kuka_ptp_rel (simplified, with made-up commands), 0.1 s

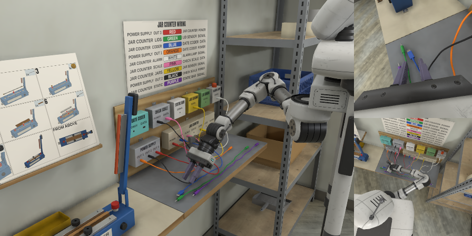R joints 62 105 -111 133 -91 19 -1, 638 145 48, 24 66 -71, 94 -35 -1, 28. Torso joints 622. Base. Camera 174 1096 654, 45 -83 -32, -88 -47 -1

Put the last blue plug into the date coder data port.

PTP_REL {A1 -0.02, A2 -0.03, A3 -0.03, A4 0.01, A5 -0.12, A6 -0.01, A7 0.10}
